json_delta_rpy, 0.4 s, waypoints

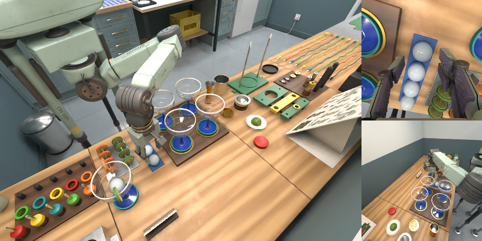R 566 -21 85, 0 0 -100, 1 -100 0, 56. Base. Camera 872 -185 605, -46 49 -74, 76 64 -5

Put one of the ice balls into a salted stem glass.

{"arm": {"position": {"x": -0.5, "y": -1.1, "z": -44.2}, "rotation": {"roll": -0.1, "pitch": -0.2, "yaw": 0.0}}, "base": {"forward": -0.1, "left": 0.2, "turn_left": 0.0}}
